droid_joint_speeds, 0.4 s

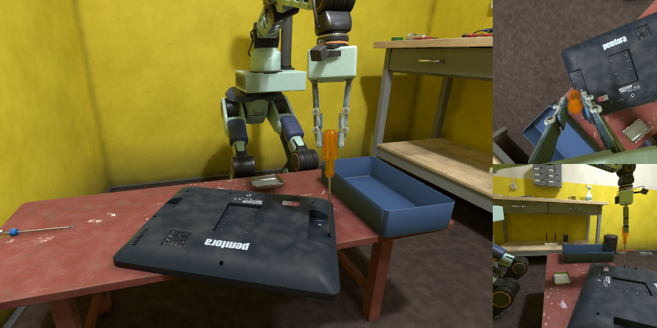R joints 13 73 24 30 -25 70 -149, 771 -85 262, 16 -2 -99, -52 -85 -7, 32. Torso joints 123. Camera 1342 -416 443, -91 22 -36, 24 97 -1

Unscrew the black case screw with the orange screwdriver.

[0.00, -0.07, -0.12, 0.04, 0.14, 0.01, 1.04, 1.00, 0.000]
